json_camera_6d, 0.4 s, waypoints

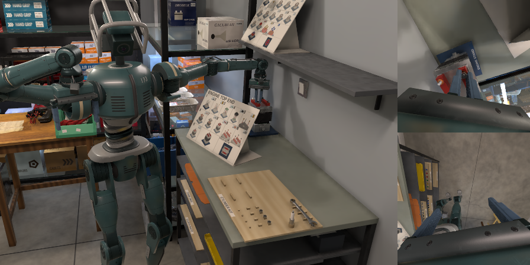R -384 -33 1138, -1 92 40, -82 22 -53, 110. L 340 -183 2047, -1 92 39, -94 -14 30, 12. Base. Camera 842, 1 -92 -40
{"right": {"position": [-0.384, -0.033, 1.138], "rotation": [0.578, 0.330, -0.746, -0.816, 0.220, -0.535], "gripper": 0.110}, "left": {"position": [0.340, -0.183, 2.047], "rotation": [-0.328, 0.360, -0.874, -0.945, -0.138, 0.298], "gripper": 0.012}, "base": [0.000, 0.000, 0.000]}

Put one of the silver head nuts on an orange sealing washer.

{"right": {"position": [-0.384, -0.033, 1.138], "rotation": [0.578, 0.330, -0.746, -0.816, 0.220, -0.535], "gripper": 0.110}, "left": {"position": [0.340, -0.183, 2.047], "rotation": [-0.740, 0.251, -0.624, -0.673, -0.293, 0.679], "gripper": 0.027}, "base": [0.000, 0.000, 0.000]}
